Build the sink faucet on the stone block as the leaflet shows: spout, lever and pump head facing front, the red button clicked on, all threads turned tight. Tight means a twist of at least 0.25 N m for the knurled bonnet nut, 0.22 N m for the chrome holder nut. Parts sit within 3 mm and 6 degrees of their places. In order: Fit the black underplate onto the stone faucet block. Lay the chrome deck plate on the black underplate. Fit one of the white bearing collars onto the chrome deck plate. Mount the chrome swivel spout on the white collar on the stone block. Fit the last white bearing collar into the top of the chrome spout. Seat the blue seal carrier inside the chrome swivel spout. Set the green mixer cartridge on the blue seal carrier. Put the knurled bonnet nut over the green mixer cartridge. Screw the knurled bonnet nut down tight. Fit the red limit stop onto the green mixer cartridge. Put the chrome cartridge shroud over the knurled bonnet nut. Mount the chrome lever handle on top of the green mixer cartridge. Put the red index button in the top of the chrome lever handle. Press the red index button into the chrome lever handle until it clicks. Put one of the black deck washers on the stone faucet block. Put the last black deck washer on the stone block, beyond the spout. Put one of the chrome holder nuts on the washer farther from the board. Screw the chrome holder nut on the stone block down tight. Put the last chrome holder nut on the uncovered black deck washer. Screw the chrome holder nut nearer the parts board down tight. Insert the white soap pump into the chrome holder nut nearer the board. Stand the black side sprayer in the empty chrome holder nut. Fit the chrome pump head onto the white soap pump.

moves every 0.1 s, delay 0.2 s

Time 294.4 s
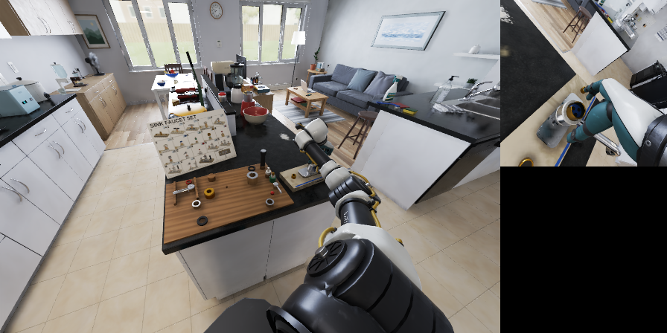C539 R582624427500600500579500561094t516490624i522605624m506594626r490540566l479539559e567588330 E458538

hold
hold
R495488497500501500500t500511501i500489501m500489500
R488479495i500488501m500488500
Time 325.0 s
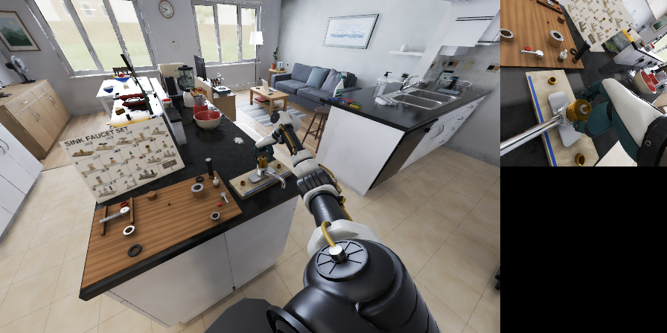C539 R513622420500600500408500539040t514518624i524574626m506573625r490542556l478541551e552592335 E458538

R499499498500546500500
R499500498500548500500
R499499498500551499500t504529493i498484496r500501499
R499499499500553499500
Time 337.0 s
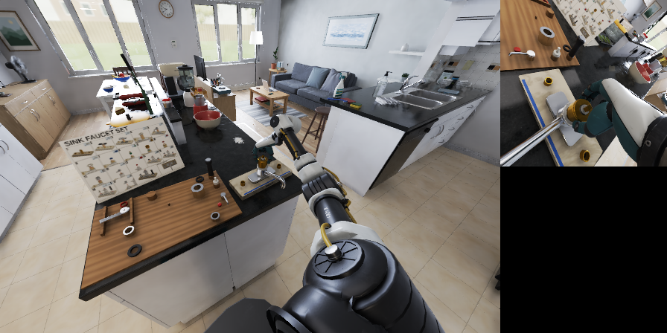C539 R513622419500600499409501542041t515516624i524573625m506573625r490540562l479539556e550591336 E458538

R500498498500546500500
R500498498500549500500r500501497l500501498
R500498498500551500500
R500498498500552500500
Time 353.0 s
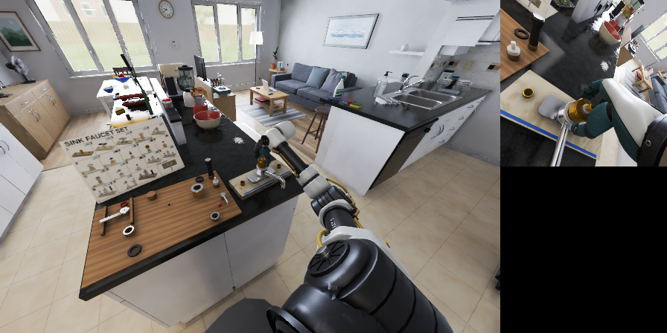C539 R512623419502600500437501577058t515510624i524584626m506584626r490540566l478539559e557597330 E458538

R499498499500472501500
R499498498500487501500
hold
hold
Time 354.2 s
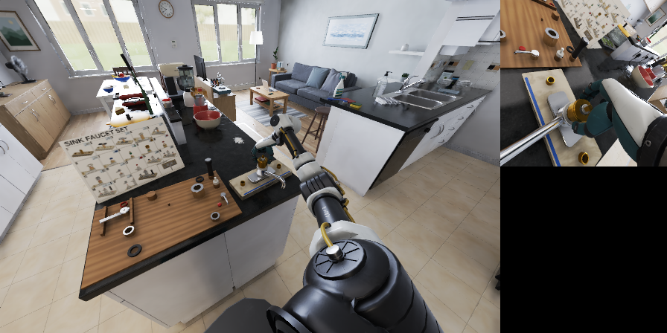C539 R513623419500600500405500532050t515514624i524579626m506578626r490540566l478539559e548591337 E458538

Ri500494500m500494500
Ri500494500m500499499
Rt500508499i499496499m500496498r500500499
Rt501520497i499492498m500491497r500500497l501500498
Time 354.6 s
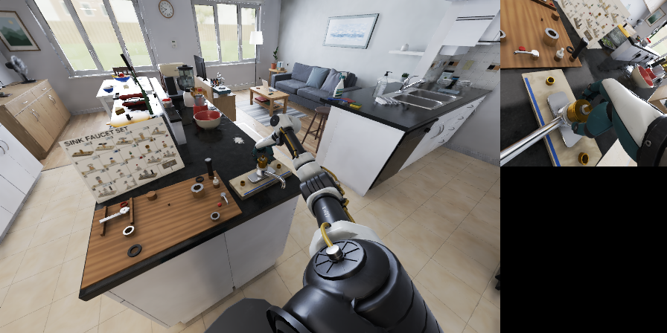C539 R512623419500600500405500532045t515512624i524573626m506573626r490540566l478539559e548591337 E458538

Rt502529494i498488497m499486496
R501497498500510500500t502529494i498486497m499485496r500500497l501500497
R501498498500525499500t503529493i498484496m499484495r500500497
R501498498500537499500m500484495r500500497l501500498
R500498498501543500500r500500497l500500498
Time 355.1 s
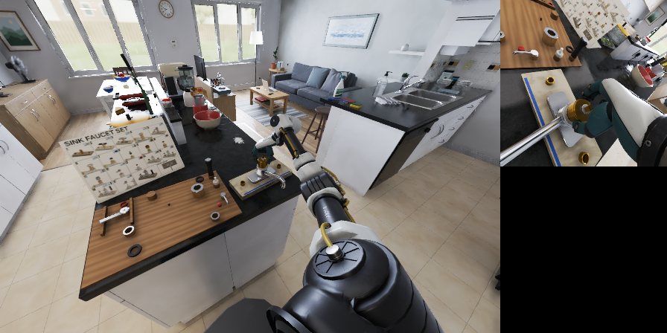C539 R513623419500600500407500537041t515516624i524573625m506572625r490540563l479539557e550591336 E458538

R500498498501545500500t502528493r500500497l500500498
R500498498500548500500
R500498498500551500500r500501497l500501498
R500498498500553500500
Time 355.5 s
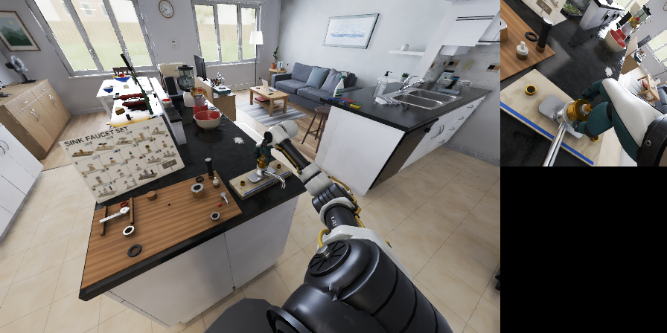C539 R513623420500600500441500581041t515516624i524573625m506572626r490540560l479539554e558597330 E458538

R500498498500555500500
R499498498500555499500r500501499l500501498
R499498498500554499500
R499498498500554499500
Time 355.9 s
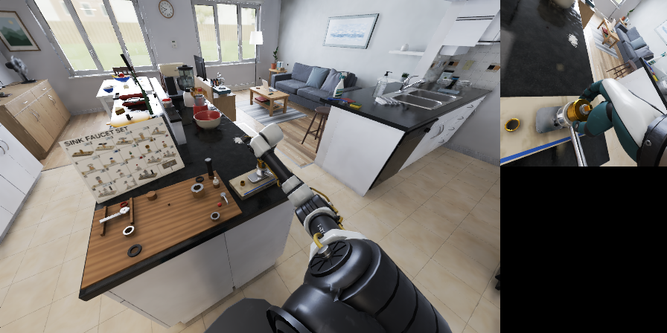C539 R513623420499600500510500600041t515516624i524573625m506572626r490541557l479540553e543607328 E458538

R499498497499554499500t503529493r499501499l500501500
R499497497499551499500
R498497498500546499500
R498497497500540499500
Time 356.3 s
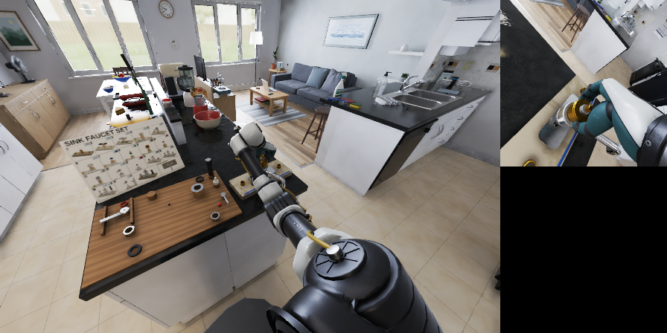C539 R514623420499600500576501565041t514515624i524572625m506571625r490542557l478541551e519604332 E458538

R498497498500534500500
R498497498500527500500
R498497498500516500500
hold
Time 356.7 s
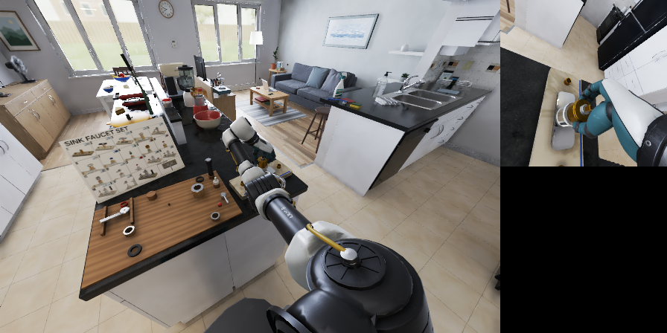C539 R514623419500600500599500514041t514515624i524572625m506572626r490542556l478542551e506589338 E458538

hold
Rt505528494i499486497m500485495r500501500
Rt502514498i499493499m500493498
R498497498500499500500t500499500i500501500m500500501r500499500
Rt500498500i500502500m500502500r500499500
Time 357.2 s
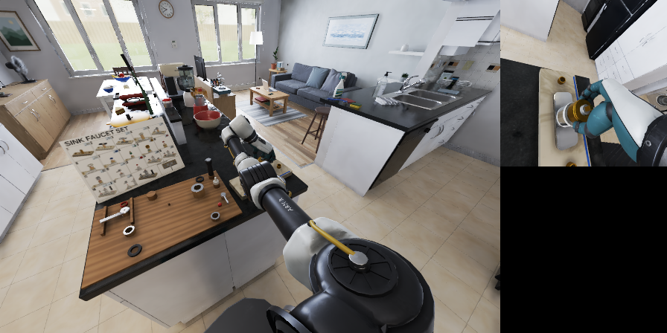C539 R514623419500600500600500500041t514515624i524572625m506572626r490543556l478542551e503582340 E458538

R498498498500496500500t500496500i500504500m500504500
R498498498500487501500t500492500i500510500m500511499r500499502l500499502
R499498498500477501500t501495500i499511500m500511499
R501498498500468500500t501498500i500507500r500499506l501498505
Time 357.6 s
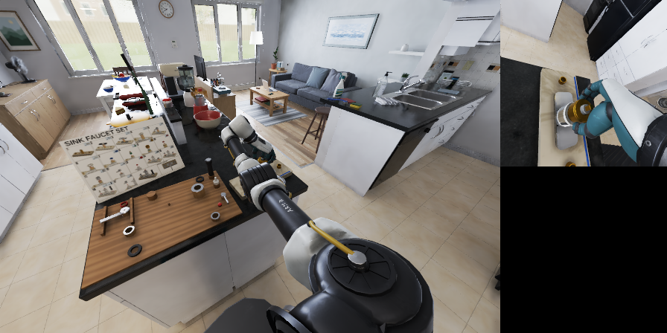C539 R513623419500600500600500504049t513512624i524576626m506576626r490542556l478542551e503583340 E458538

R501498498500461500500t501502500i500501499m500501499r500499504l500499504
R500498498500455500500t501502500i500499500m500498500l500500503
R500497498500451500500i500499500r500500502l500500502
R500498498500448500500r500500502
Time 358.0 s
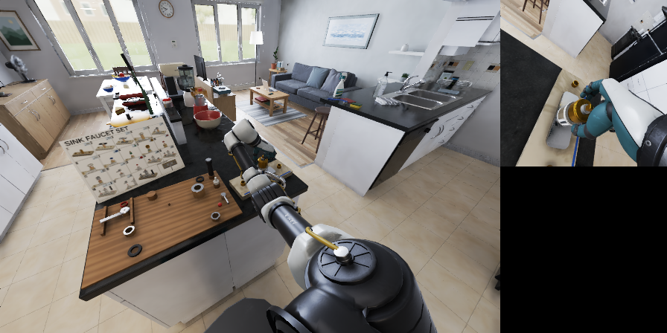C539 R514623419500600499583500556059t515510624i524584625m506584625r490540562l478540556e516602333 E458538

R500498499500447501500r500500502l501500502
R499498499500447501500r500500502
R499497499500446501500r500500502l501500501
R499497499500447501500r500500502l500499501
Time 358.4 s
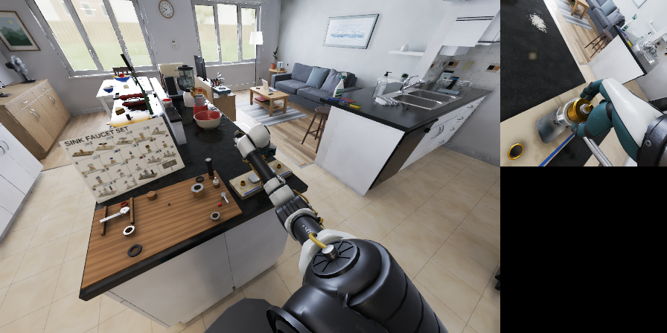C539 R513623420501600499533501595058t515510624i524584626m506583625r490540564l478540558e531608329 E458538

R499497499500448501500
R499497498500450502500l500499501
R499497499500452502500
R500497499500454501500
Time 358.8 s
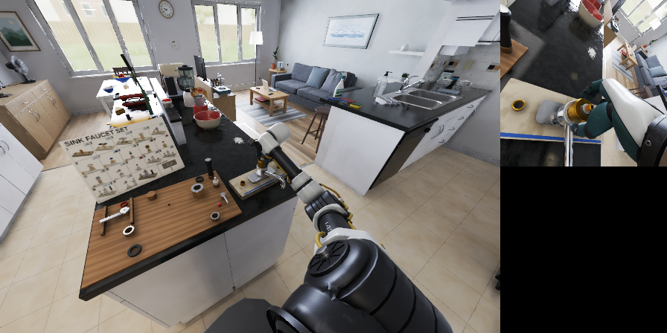C539 R512623419502600500452501588058t515510624i524584626m506583625r490540566l478539559e556599329 E458538

R500497500500456501500
R500498500499456501500
R499498499499458501500
R498498498500465501500
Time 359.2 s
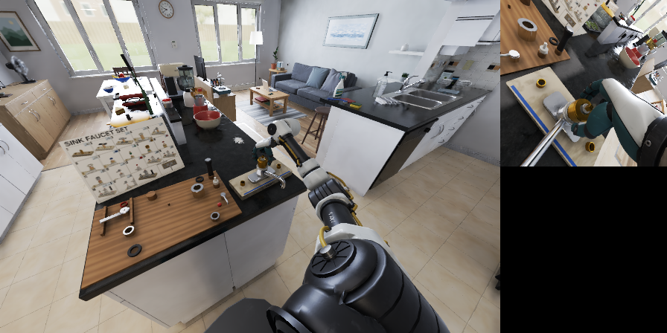C539 R513623419501600500413501549058t515510624i524584626m506583625r490540566l478539560e555594333 E458538

R499498498501473500500
R500498497501479500500
R500497496500487500500
hold
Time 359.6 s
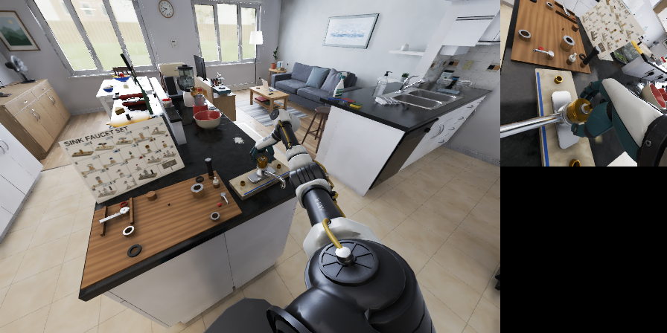C539 R513623420500600500400500506058t515510624i524584626m506583625r490540566l478539560e540585341 E458538

R500497497500499499500
hold
hold
hold
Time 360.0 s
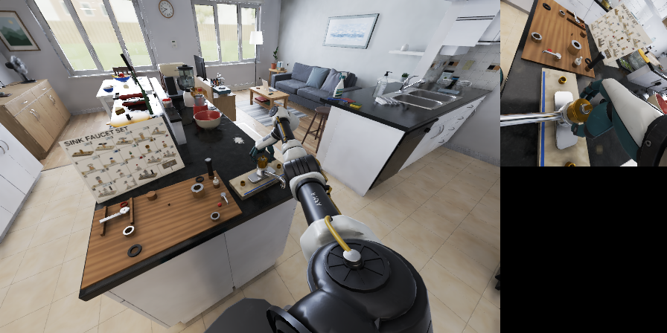C539 R513623420500600500400500497058t515510624i524584626m506583625r490540566l478539560e534579344 E458538

hold
R500498496
R500498495
hold
hold
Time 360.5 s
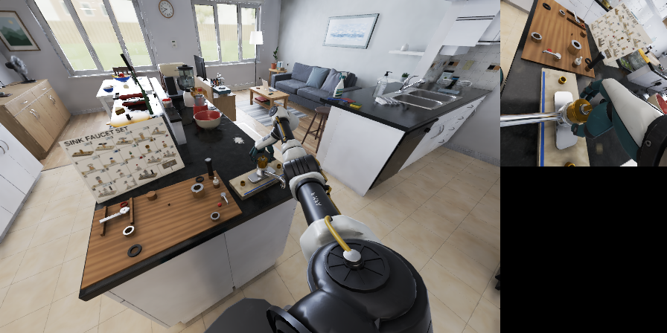C539 R513623419500600500400500498058t515510624i524584626m506583625r490540566l478539560e534579344 E458538

hold
Rt500505500i500495500m500495500
hold
Rt500505500i500495500m500495500
Rt500504500i500495500m500495500
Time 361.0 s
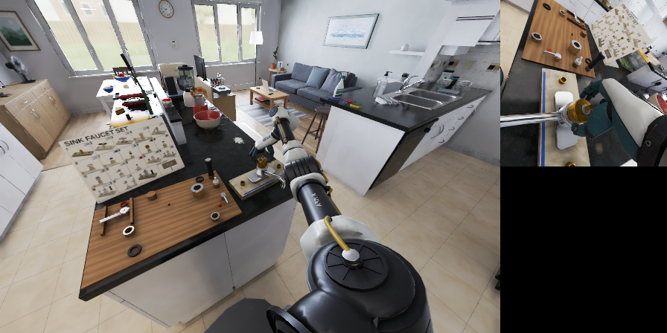C539 R513623419500600500400500498054t515512624i524581626m506581625r490540566l478539560e535580344 E458538

Rt500499500i500495500m500495500
Ri500495500m500495500
Ri500494500m500495500
Rt500503500i500498500m500499500
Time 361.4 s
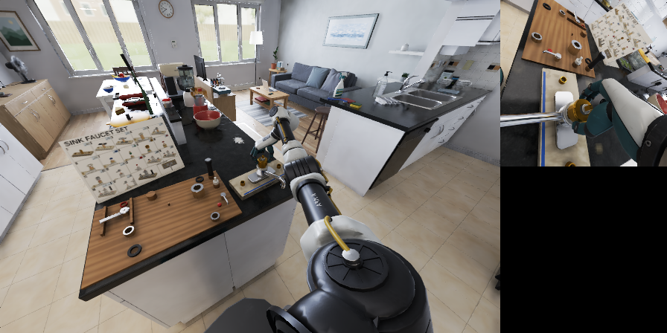C539 R513623419500600500400500498046t515514624i524575626m506575625r490540566l478539560e535580344 E458538

Rt501516498i499494499m500494498r500500498l501501498
Rt502528495i499489497m500489496r500500497
R501498497500503500500t503532492i498485496m500486495l501500497
R501498497501512500500m500486495r500500497l501500497
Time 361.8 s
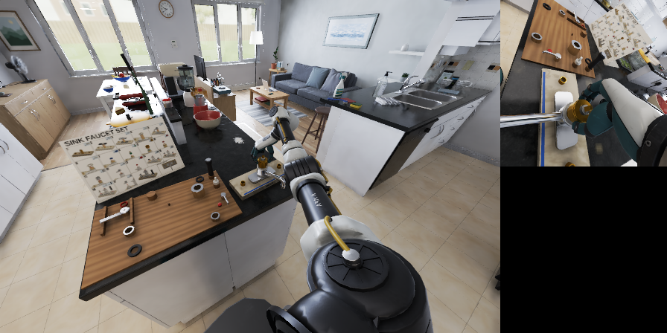C539 R513623419500600500400500498043t515515624i524573626m506573625r490540565l479539559e535580344 E458538

R501498497501521500500t503532492i498482496m500483495r500500497
R501498497500528500500r500500497l500500498
R501498498500535500500r500500497l500500498
R500498497500541500500
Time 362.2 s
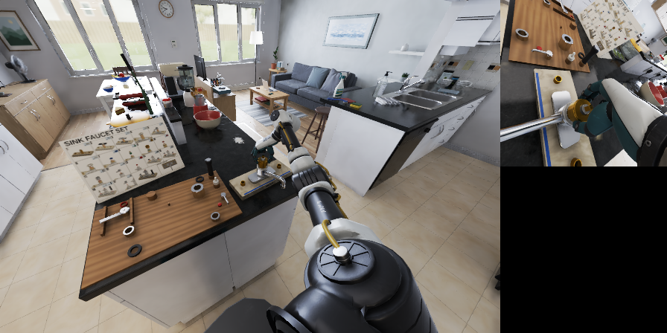C539 R513623419501600500403501522041t514517624i524573626m506573625r490540561l479540555e546589339 E458538

R500498497500544500500t505532492m499483494r500501497l500501498
R500498497500545500500
R500498497500545500500
R500498497500548500500t506531492i498482495r500501498l500501498
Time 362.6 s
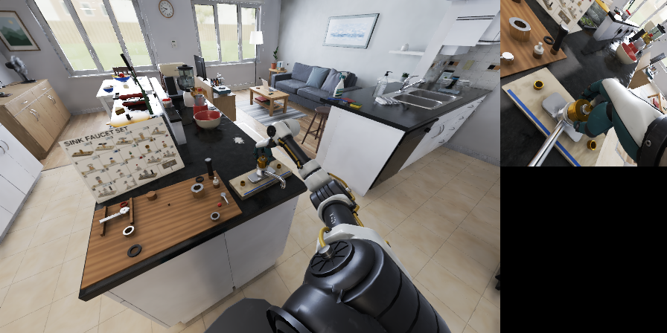C539 R513623419501600500426501567041t513517624i524573626m506573626r490540559l479540553e556594332 E458538

R500498497500552500500
R500498497500555500500
R500498497500556499500r499502499
R500498497500555499500
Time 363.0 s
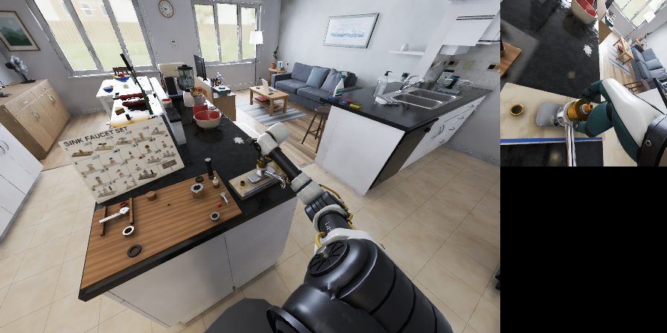C539 R513623419499600500485500599041t515517624i525573626m506573626r490541556l478541551e553603328 E458538

R499498497500554499500
R499498497500551499500
R499498497499545499500
R499498497499537499500
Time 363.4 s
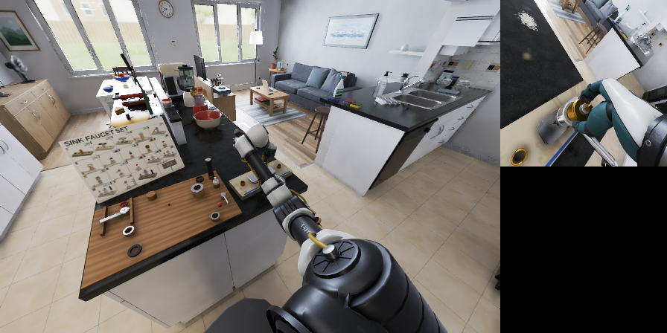C539 R513623419499600500557500582041t515517624i525573626m506573626r490543556l478541551e530608329 E458538

R499498497500530499500
R499498497500524499500
R499497497500519500500t508532491
R499497496499511500500
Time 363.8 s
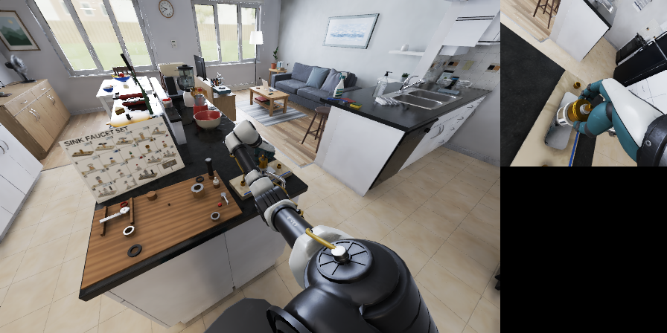C539 R514623419500600500589500546041t512517624i525572626m507573626r490543556l478541551e514601333 E458538

hold
Rt511532491
hold
Rt511530493i496483496
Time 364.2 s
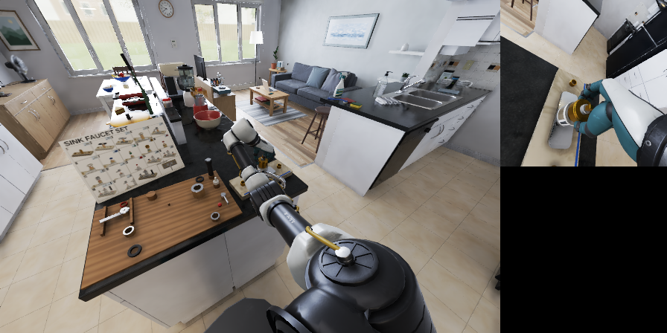C539 R513623419499600500594500535041t512517624i525572625m507574626r490543556l478541551e510597334 E458538

Rt504515498i498492499m499491498
Rt499500500i501500500m500501500
Rt499498500i500502500m500502500
R499498497t499496500i500504500m500504500
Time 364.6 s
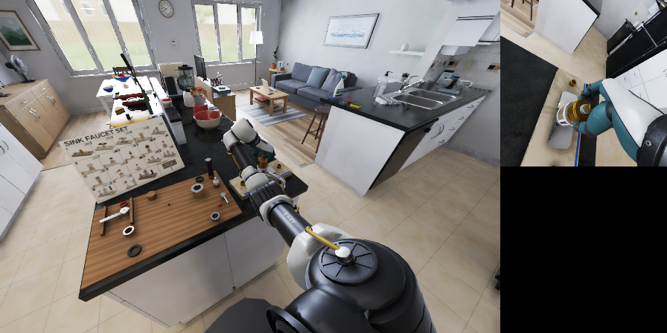C539 R513623419500600500594500535042t513516624i525573626m507574626r490543556l478541551e510597334 E458538

Rt501490499i499511499m500510499r500499502l500499501
R500498498t502492500i499512499m499511499r500499504l500499503
Rt502496500i498508499m499506499r501497505l501497504
Rt502501500i498501500r500499506l501499505
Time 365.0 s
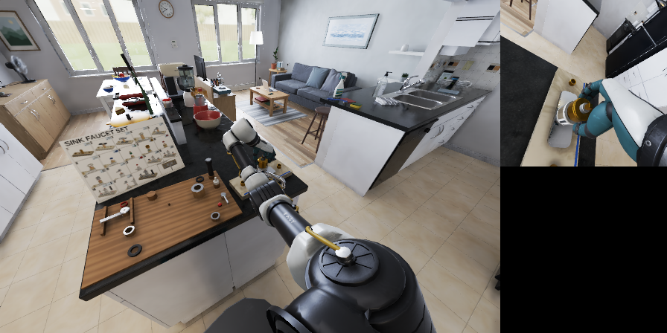C539 R513623419500600500594500534056t512510624i526581626m507582626r490542557l478541551e510597335 E458538

R500493499m500498500
R500484499r500500504l500500503
R500475498
R500470498r500500502l500500502
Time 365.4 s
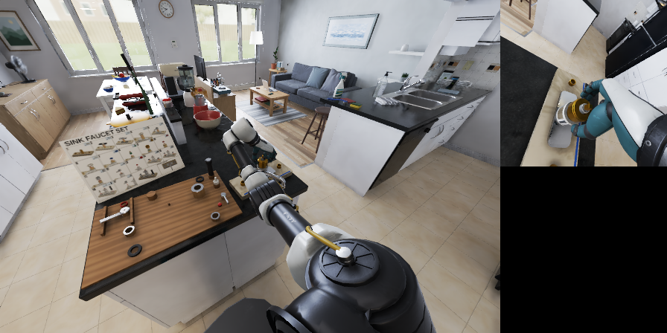C539 R513622419500600499594501534061t515509624i524585625m506585625r490541563l479539557e510597335 E458538

R500471498
R500476498r500500501
R500485498
R500492498
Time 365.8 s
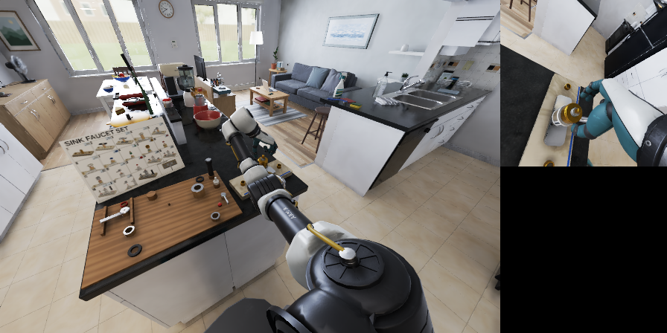C539 R513612419500600500594501534060t515509624i523585625m506584625r490541566l478539559e509593337 E458538

hold
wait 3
R500498499
hold
R500498499
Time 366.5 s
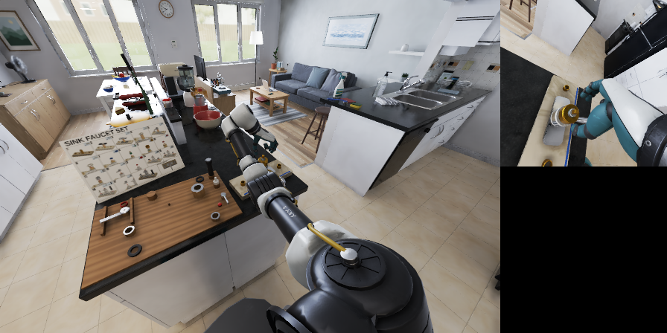C539 R514609419500600500594501534060t515509624i523585625m506584625r490540566l478539559e509591338 E458538

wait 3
Rt500498501i499504501m500494498
Rt500491501i496511501m499475487
Rt500484500i494517499m499464469
Rt501482499i494515498m500468456
